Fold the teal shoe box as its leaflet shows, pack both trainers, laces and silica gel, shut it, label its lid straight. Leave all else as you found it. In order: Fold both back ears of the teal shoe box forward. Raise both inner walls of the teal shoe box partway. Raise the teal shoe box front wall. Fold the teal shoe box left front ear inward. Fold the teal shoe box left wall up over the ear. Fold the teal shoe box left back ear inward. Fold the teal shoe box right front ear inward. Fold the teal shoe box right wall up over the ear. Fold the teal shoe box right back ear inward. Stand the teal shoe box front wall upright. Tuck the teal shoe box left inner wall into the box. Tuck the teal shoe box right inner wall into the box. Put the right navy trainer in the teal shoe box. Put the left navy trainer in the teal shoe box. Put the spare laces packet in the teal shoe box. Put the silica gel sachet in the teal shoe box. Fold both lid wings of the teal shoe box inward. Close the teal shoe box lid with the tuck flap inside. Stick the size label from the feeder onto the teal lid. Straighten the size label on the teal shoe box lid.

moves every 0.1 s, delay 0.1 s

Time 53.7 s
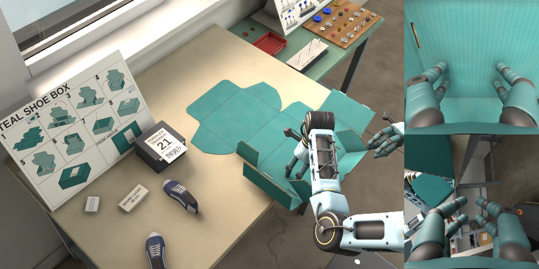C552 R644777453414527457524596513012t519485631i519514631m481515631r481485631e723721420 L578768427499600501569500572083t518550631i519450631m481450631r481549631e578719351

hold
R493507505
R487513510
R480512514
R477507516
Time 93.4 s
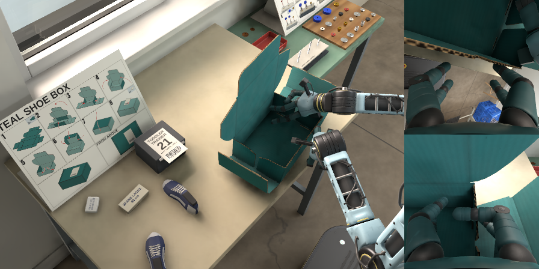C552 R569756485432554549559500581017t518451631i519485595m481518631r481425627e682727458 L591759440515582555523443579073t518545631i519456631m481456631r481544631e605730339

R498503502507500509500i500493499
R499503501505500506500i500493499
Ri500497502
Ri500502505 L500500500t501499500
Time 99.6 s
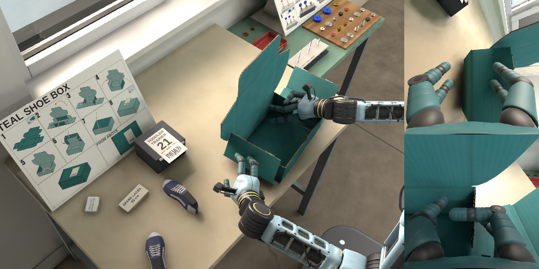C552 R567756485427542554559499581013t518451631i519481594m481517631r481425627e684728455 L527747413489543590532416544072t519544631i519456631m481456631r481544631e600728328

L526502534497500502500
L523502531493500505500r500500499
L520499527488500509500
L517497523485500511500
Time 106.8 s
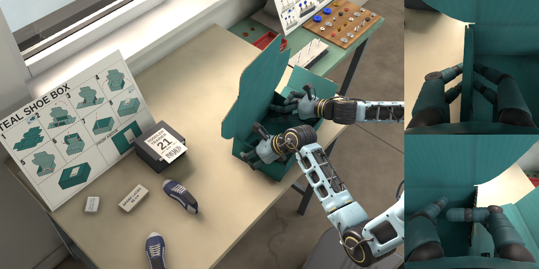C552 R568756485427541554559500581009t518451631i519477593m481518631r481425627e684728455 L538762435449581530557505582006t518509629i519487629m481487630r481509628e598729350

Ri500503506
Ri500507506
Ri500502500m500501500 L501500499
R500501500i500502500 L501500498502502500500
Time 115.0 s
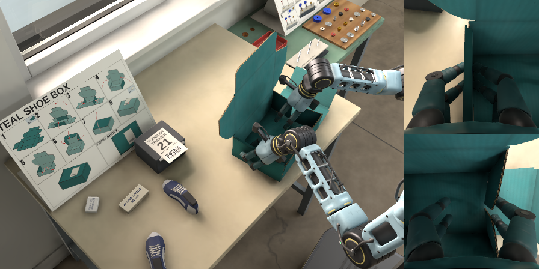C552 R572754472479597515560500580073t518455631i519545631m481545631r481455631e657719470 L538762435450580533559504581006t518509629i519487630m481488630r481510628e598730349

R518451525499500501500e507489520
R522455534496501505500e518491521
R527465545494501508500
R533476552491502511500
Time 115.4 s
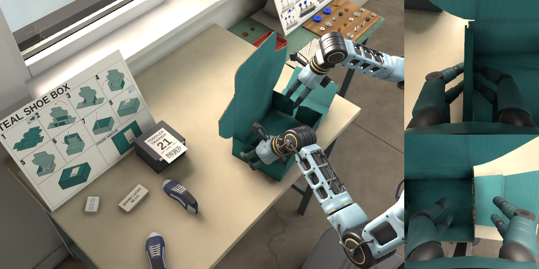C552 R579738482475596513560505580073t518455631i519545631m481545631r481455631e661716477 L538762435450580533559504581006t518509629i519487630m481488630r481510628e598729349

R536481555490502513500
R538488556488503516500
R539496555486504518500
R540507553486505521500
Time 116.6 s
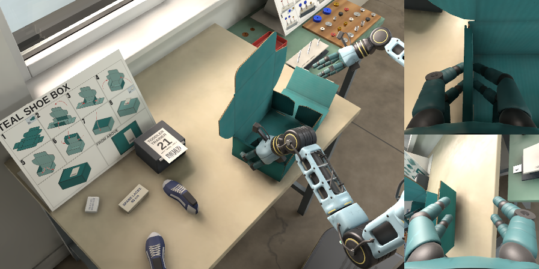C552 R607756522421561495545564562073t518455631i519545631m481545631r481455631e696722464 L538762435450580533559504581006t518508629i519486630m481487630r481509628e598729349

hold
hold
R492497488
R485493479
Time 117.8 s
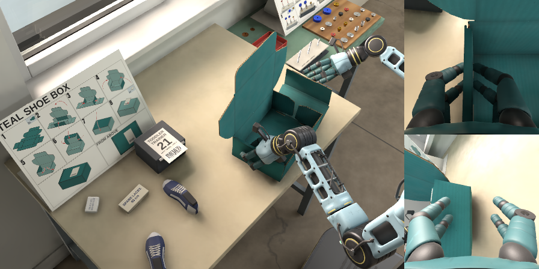C552 R592746503416553489540574555073t518455631i519545631m481545631r481455631e693726456 L538762435450580533559504581006t518508629i519486630m481487630r481509628e598729349

R476505466491500507500
R476507467493500505500
R479504470501500499500
R481501473509500494500
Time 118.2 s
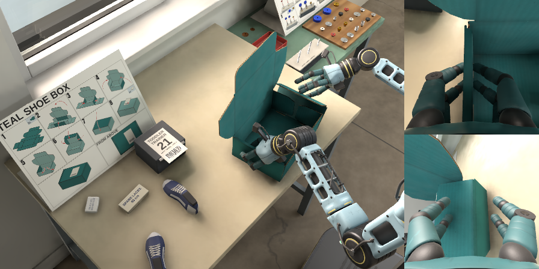C552 R584747491412546484534582547073t518455631i519545631m481545631r481455631e690728450 L538762435450580533559504581006t518508629i519486630m481487630r481509628e598729349

R484497476515499489500
R486497479517500488500
R486497479518500487500
R486498479517500488500
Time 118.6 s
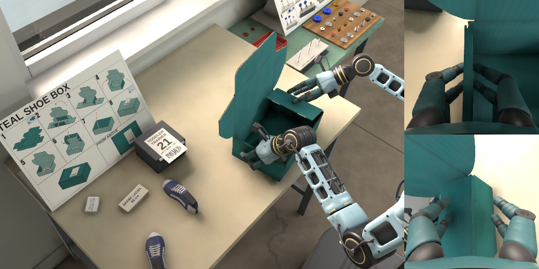C552 R578747483419558493543568560073t518455631i519545631m481545631r481455631e687729447 L538762435450580533559504581006t518508629i519486630m481487630r481509628e598729349

R489498485512500491500
Rr500501499 L500501499
hold
hold
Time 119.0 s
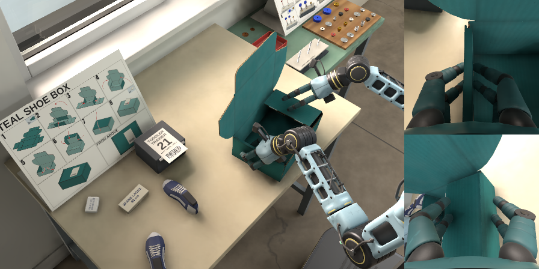C552 R575747478425566501549555568073t518455631i519545631m481545631r481455631e683730446 L538762435450580533559504581006t518508629i519486630m481487630r481509628e598729349

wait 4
Rr500500501
R500500499
hold
hold
R500504499504500497500t500512500i500488500m500487500r500512500
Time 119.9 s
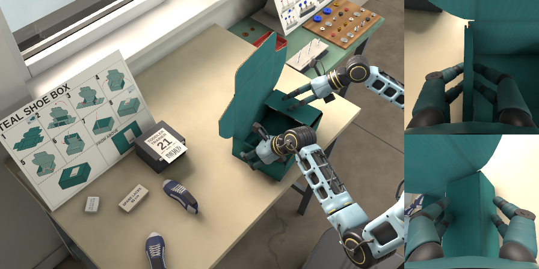C552 R575747478425566501549555568073t518455631i519545631m481545631r481455631e683730446 L538762435450580533559504581006t518508629i519486630m481487630r481509628e598729349

R499507499508500495500
R499510498510500493500t500512500i500488500m500493501
R499510498510500492500t500500499i500497500m500499500r500500499
R499511498509499490500t500503499i500494499m500492499r500507499
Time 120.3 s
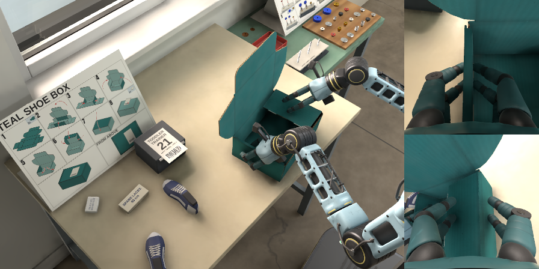C552 R575749479428569506552547571051t518467631i519534631m481538631r481462631e682730446 L538762435450580533559504581006t518508629i519486630m481487630r481509628e598729349

R499512499508499489500m500491499
R499511499508498488500t500506500i500493499m500489499r500510500
R499512499507498487500t500505500r500508500
R499512500507498487500i500496500
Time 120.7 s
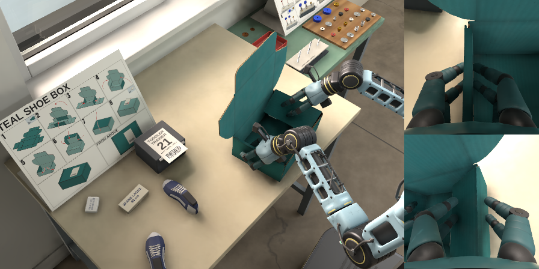C552 R575753479437577513556533576043t518470630i519529630m481533631r481466631e679730447 L538762435450580533559504581006t518508629i519486630m481487630r481509628e598729349

R499512500506498487500t500502499i500496499m500493499r500506499
R499511500507499487500t500507499i500491498m500488498r500511498
R499511500507499487500t500508499i500490498m500487498r500512498
R499511499507499487500t500508499i500489498m500487498r500512498
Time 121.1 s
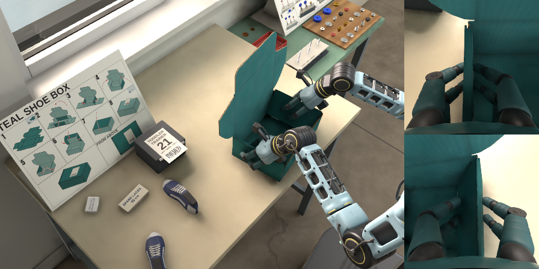C552 R575758479450585518558517580033t518475630i519524630m481528630r481473630e674729449 L538762435450580533559504581006t518508629i519486630m481487630r481509628e598729349

R498511498506499488500t500495502i500505502m500502502r500496502 Li500506498
R498510497503500489500i500508502m500505502r500493502
R498509498500500491500i500508502m500506502r500492502 Lr500496498
R498506500498500494500t500497500
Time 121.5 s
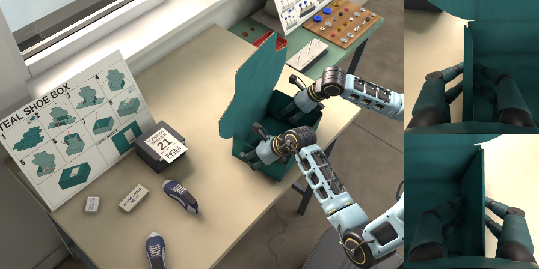C552 R575761479463590525559502581033t518476631i519525631m481526631r481474631e668728450 L538762435450580533559504581006t518508629i519486630m481487630r481509628e598729349

R500505501497500495500i500501500m500501500r500498501
R500503500i500498500m500499500
Rm500499499r500501500e497499505
Rr500503499
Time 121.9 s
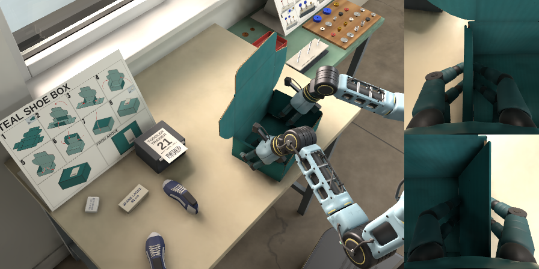C552 R574764479469593522559500581040t518473631i519529631m481528632r481468632e664728451 L538762435450580533559504581006t518508629i519486630m481487630r481509628e598729349

Rr500504499
R501499500500500500500m500499500r500505499
Rt500506500i500493500r500502499
R501500501t500512500i500487499r500501499
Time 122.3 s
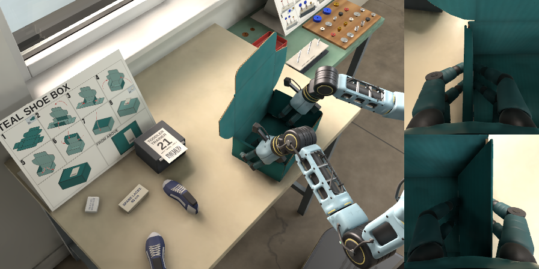C552 R574764479470593522559500581038t518473631i519527632m481528631r481469632e664728452 L538762435450580533559504581006t518508629i519486630m481487630r481509628e598730349

R502500503t500507500i500496499r500502499
R502500503t500509496i500481493m500481494r500520495
R503500503t500520490i500465482m500464484r500537485
R503499503t500529484i500456472m500457474r500545475
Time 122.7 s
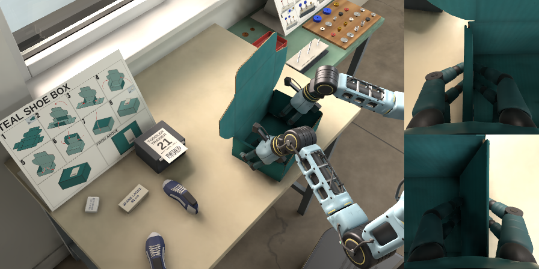C552 R574764480470593522559500581028t518478631i519522631m481524631r481472631e664728452 L538762435450580533559504581006t518508629i519486630m481487630r481509628e598730349

R502499502t500523488i500462475m500464478r500537479
R501498500t500514492i500469479m500471481r500523487 Li500507497m500506498r500497499
R501499500t500513493i500471481m500473483r500521488 Li500508497
R502499501i500472481
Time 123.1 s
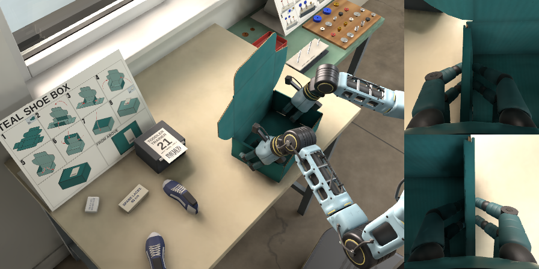C552 R576764481471593522559500580003t518490626i519509627m481510626r481491626e665728453 L537762435450580533559504581006t518507629i519485630m481486630r481508627e598730349

R502499501m500474483r500522486
hold
R501499501
hold
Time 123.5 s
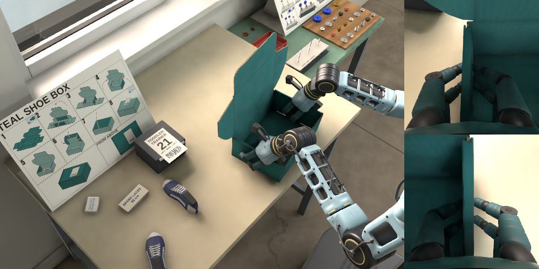C552 R576764482470593522559500581003t518490626i519509627m481509626r481490626e666728453 L537762435450580533559504581006t518507629i519486630m481487630r481509627e598730349

hold
hold
hold
R501499501
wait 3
R499502501505500504500t500509496i500480488m500482489r500517491
R496505502509500508500t500504499i500488494m500490495r500509496
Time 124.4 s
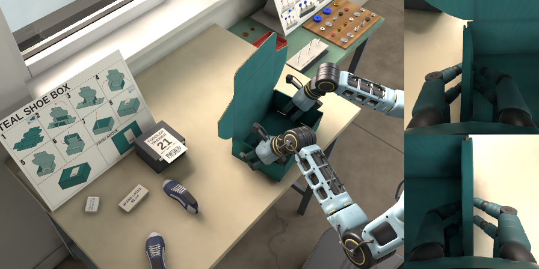C552 R576764482470593522559500581003t518489626i519508626m481509626r481490626e666728453 L538762435450580533559504581006t518508629i519486630m481487630r481509628e598730349

R494505503514499511500t500501501i500493497m500495498r500503499
R493505502518499512500t501499501i500498499m500499500r500501500
R492506500521499509500i500501500m500503501r499500500 Lt500497499
R493508497522499505500t500499500m500502501r500502499
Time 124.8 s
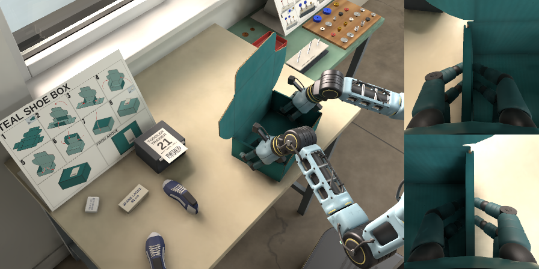C552 R574764484460585533558495581006t518486628i519508627m481508626r481485628e669728452 L538762435450580532559504581006t518508629i519486630m481487630r481509628e598729349

R495509496518500503500t500506499i500493499m500496500r500508498
Rt500505500i500493499m500496500r500507499
Rt500503500i500491498r500505499
R500506500502500504500i500490497m500495499r500502500
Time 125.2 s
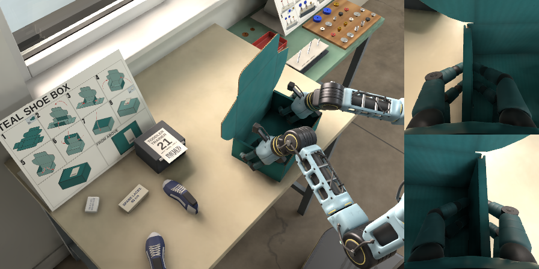C552 R572764484460579546558483580008t519490628i519514630m481511628r481489627e670729450 L538762435450580532559504581006t518508629i519486630m481487630r481509628e598729349

R502500501495499506500i500491497
R502496502490499507500m500496499r500501500
R502496502t500499500
R502497501496498505500 Lr500497499
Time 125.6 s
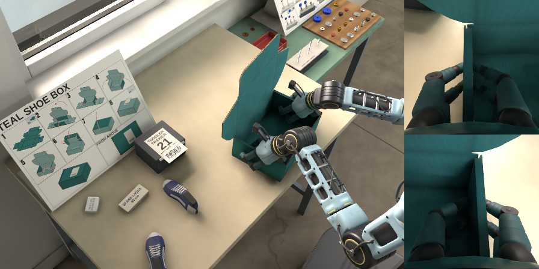C552 R572763484457580543560490579008t519490628i519514630m481513630r481489628e671729450 L538762435450580532559504581006t518508629i519486630m481487630r481509628e598730349

hold
Ri500492497
R501499499500500500500 L501499499500500500500
hold
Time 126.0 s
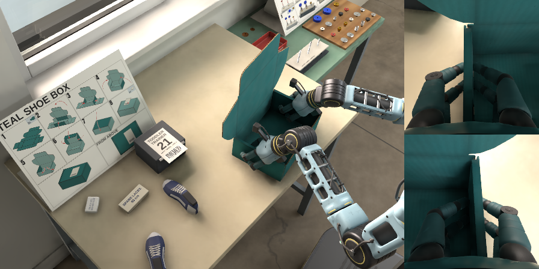C552 R573763484456580542561492579008t519489628i519514630m481513630r481489628e672729450 L538762435450580532559504581006t518508629i519486630m481488630r481510628e598730349

hold
L500500500
hold
hold
R501499500498498502500
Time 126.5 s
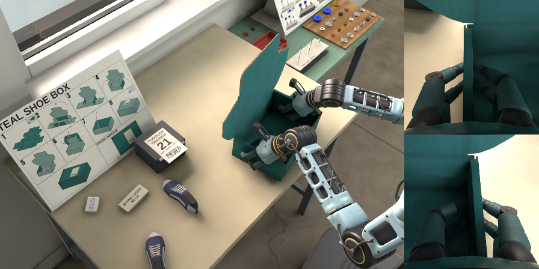C552 R573763484457580543561491578008t519489628i519513630m481512630r481489628e671729449 L538762435450581532559504581006t518508629i519486630m481488630r481510628e598730349

R502498500496497504500 L500501500501501501500
R502497500496496504500 L500502500
L500502500
L500501500501500500500
